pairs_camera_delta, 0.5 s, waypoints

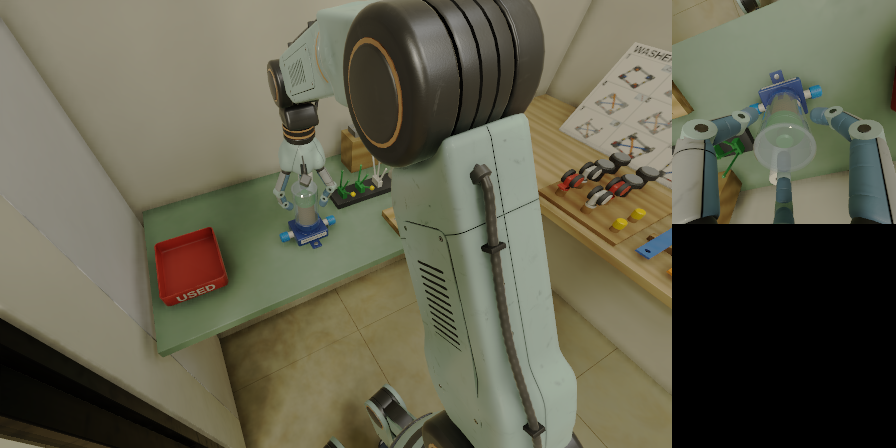R -68 -62 690, 0 69 73, -94 -26 24, 67, tips 0 -41 147, 36 21 146, -36 21 147. Camera 583, 0 -68 -73

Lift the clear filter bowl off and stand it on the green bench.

position x=+0 y=+0 z=+0 rotation rx=+0.2 ry=+46.8 rz=+49.3 grip=+1 thumb thumb_x=+0 thumb_y=+0 thumb_z=+0 index index_x=+0 index_y=+0 index_z=+0 middle middle_x=-1 middle_y=+0 middle_z=+0
